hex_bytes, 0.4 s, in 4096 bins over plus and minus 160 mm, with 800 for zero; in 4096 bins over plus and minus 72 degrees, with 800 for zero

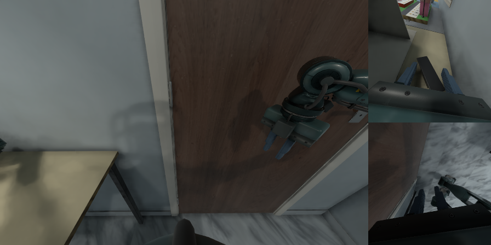R 258 269 244, 0 100 1, 52 1 -86, 25. L -856 396 308, -89 46 3, 4 0 100, 62. Base. Head 0 35. Camera 431, 0 57 82, 100 0 0

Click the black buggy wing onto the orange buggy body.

800800800800800800C5C7FF8018108087F98006FE800800800800800
